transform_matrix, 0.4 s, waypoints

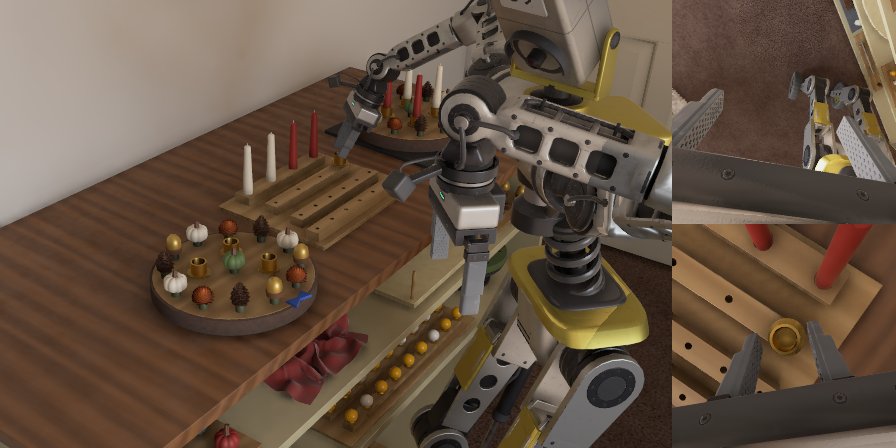R 237 -648 72, 43 0 -90, 0 -100 0, 44. L 296 341 356, 0 0 -100, 0 -100 0, 110. Base. Camera 608 1184 914, -17 -86 -49, -98 18 3
right matrix: 0.905 -0.001 0.426 0.237 -0.003 -1.000 0.002 -0.648 0.426 -0.003 -0.905 0.072; gripper: 0.044
left matrix: 1.000 0.000 0.000 0.296 0.000 -1.000 0.000 0.341 0.000 0.000 -1.000 0.356; gripper: 0.110
base: 0.000 0.000 0.000

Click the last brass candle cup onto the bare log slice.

right matrix: 0.905 -0.002 0.426 0.236 -0.002 -1.000 0.000 -0.647 0.426 -0.001 -0.905 0.054
